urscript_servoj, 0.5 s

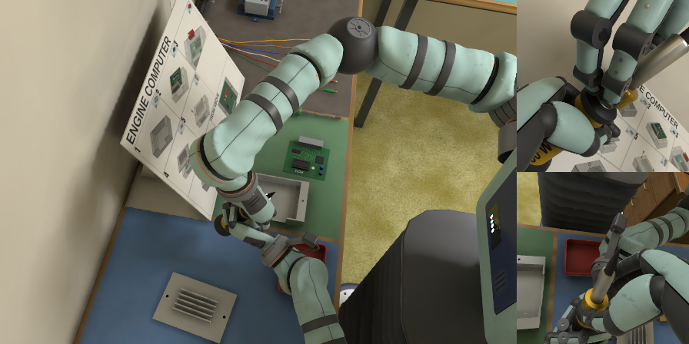R joints 99 30 -81 72 152 -115 -39, 482 -44 993, 17 -39 -90, -76 54 -37, 19, tips 12 24 104, 18 56 105, 3 54 104. L joints 36 17 -55 92 97 39 0, 519 -84 956, 37 -92 13, -91 -39 -15, 0, tips 12 -39 101, 17 -35 102, 3 -37 102. Torso joints 248. Base. Camera 458 321 1736, 3 -51 -86, -98 -17 6
servoj([1.7307, 0.5212, -1.4064, 1.2487, 2.6549, -2.0039, -0.6792]) # right
rq_move(195) # right
set_thumb([0.012, 0.024, 0.104]) # right
set_index([0.018, 0.056, 0.105]) # right
set_middle([0.003, 0.054, 0.104]) # right
servoj([0.6330, 0.3049, -0.9590, 1.6102, 1.6928, 0.6766, -0.0075]) # left
rq_move(255) # left
set_thumb([0.012, -0.039, 0.101]) # left
set_index([0.017, -0.035, 0.102]) # left
set_middle([0.003, -0.037, 0.102]) # left
set_torso([0.248])
set_base([0.000, 0.000, 0.0000])

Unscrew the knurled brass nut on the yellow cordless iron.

servoj([1.7964, 0.3935, -1.4932, 1.1839, 2.7322, -2.2636, -0.7901]) # right
rq_move(177) # right
set_thumb([0.012, 0.020, 0.104]) # right
set_index([0.018, 0.059, 0.105]) # right
set_middle([0.003, 0.058, 0.105]) # right
servoj([0.6374, 0.3100, -0.9596, 1.6124, 1.7108, 0.6702, -0.0128]) # left
set_thumb([0.026, -0.069, 0.080]) # left
set_index([0.014, -0.009, 0.082]) # left
set_middle([0.005, -0.028, 0.096]) # left
set_base([0.000, 0.000, 0.0002])
